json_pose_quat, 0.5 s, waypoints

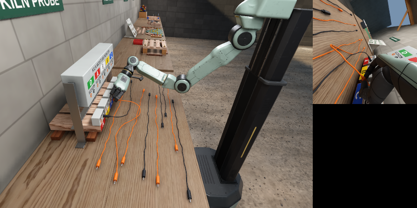R 752 56 76, 47 17 -86, -3 98 18, 1, tips 23 41 129, 24 69 131, 8 54 76, -13 52 67. Base. Camera 535 939 622, -3 -85 -53, -100 0 6
{"arm": {"position": [0.752, 0.056, 0.076], "rotation": [0.245, 0.008, 0.965, 0.090], "gripper": 0.001, "thumb": [0.023, 0.041, 0.129], "index": [0.024, 0.069, 0.131], "middle": [0.008, 0.054, 0.076], "ring": [-0.013, 0.052, 0.067]}, "base": [0.000, 0.000, 0.000]}

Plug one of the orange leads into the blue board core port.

{"arm": {"position": [0.758, 0.056, 0.076], "gripper": 0.000, "thumb": [0.024, 0.049, 0.125], "index": [0.025, 0.062, 0.127], "middle": [0.008, 0.053, 0.076]}}
